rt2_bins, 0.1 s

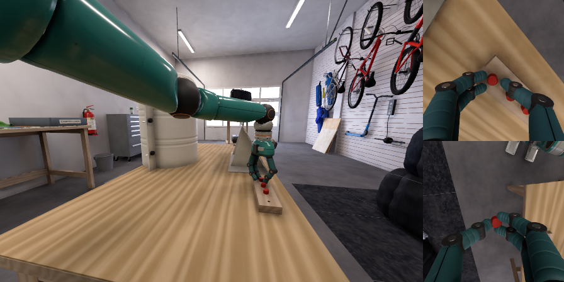R 471 -154 821, 1 1 -100, -36 93 0, 4, tips 0 -10 144, 12 13 146, -12 8 146. L 683 182 658, 1 -1 -100, -41 -91 1, 21, tips 0 20 145, 12 -19 146, -12 -18 146. Base. Head 34 9. Camera 162 52 877, 82 56 -15, 56 -83 0

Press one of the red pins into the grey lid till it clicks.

0 128 128 128 128 128 128 255 128 128 128 128 128 128 128 128 128 128 128 128 128 128 128 220 128 125 129 128 131 129 128 131 128 128 128 128 128 128
